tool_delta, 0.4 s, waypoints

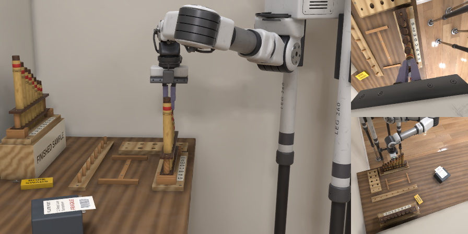R -21 343 1524, -1 100 1, 100 1 -6, 8. Base. Camera 1308, 0 24 97, 100 1 0

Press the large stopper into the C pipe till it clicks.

R499500495499500500501 B500500500
